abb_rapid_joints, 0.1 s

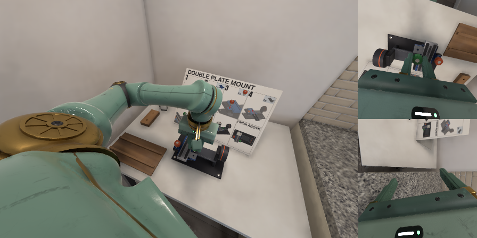R joints 49 71 -38 122 -106 65 -111, 470 -231 228, 42 61 -67, 53 43 73, 110. L joints 64 53 -60 134 128 -134 147, 346 213 143, 0 1 -100, -39 92 1, 24. Torso joints 350. Base. Head 46 44. Camera 118 59 541, 50 52 -70, 72 -69 0
T_ROB_R: MoveAbsJ [49.1,71.0,-38.1,122.1,-105.7,65.0,-110.7], vmax, fine, tool0;
T_ROB_R: g_MoveTo 110.0;
T_ROB_L: MoveAbsJ [64.1,52.6,-60.1,134.1,127.8,-134.1,147.3], vmax, fine, tool0;
T_ROB_L: g_MoveTo 24.4;
Set_torso [350.4];
Set_base [0.0,0.0,0.0];
Set_head [46.3,44.1];

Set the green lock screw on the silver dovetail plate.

T_ROB_R: MoveAbsJ [49.2,71.0,-38.0,122.0,-105.6,65.1,-110.7], vmax, fine, tool0;
T_ROB_L: MoveAbsJ [63.0,51.9,-60.2,134.5,126.2,-133.3,145.8], vmax, fine, tool0;
T_ROB_L: g_MoveTo 12.0;
Set_base [0.2,0.1,0.0];
